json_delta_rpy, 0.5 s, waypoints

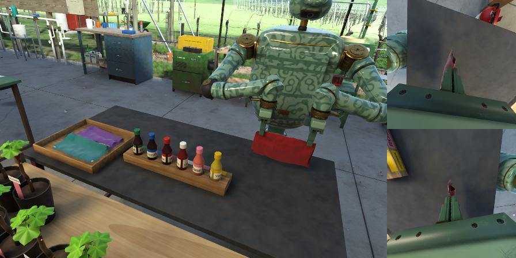R 366 -84 172, -1 0 -100, -100 3 1, 2. L 375 114 170, -1 0 -100, 100 -4 -1, 2. Base. Camera 1340 -100 666, -84 -26 -48, -32 95 5

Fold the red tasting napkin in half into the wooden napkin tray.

{"right": {"grip": 0.00}, "left": {"grip": 0.00}, "base": {"forward": 0.1, "left": -13.0, "turn_left": -0.3}}
